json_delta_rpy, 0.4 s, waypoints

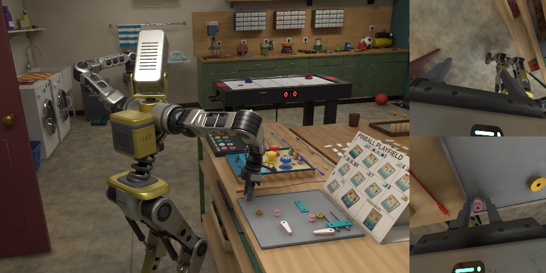R 195 -395 33, -14 12 -98, -65 -76 0, 35. L 294 448 359, 0 0 -100, 0 -100 0, 110. Base. Camera -912 -1145 748, 71 63 -32, 65 -76 -3

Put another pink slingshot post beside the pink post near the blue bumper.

{"right": {"position": {"x": 0.0, "y": 0.0, "z": -0.1}, "rotation": {"roll": 0.0, "pitch": -0.1, "yaw": 0.0}, "grip": 0.09}}
